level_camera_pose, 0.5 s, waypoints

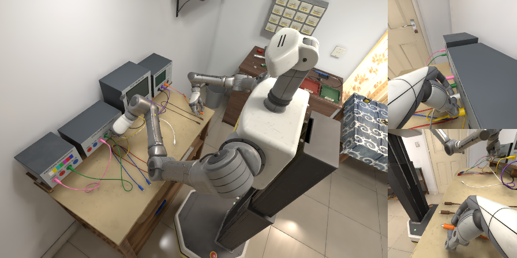R 177 988 993, 52 78 -35, -58 1 -82, 7, tips 17 34 122, 18 67 124, 7 47 80, -11 43 71. L -312 867 667, -40 89 23, 41 -5 91, 0, tips 18 -43 123, 19 -63 124, 7 -48 68, -11 -47 60. Base. Camera 1744, 10 76 64, 99 -13 0
R544747498552578465442501418007t500500500i500500500m500500500r500500500 L422717417460589523541495591000t500500500i500500500m500500500r500500500 B500500500

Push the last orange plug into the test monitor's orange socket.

R544747498552578465443502418000t501506500i501493500m500499500 L422717416459589523540495591000t500501500i500499500m500500501 B501500500
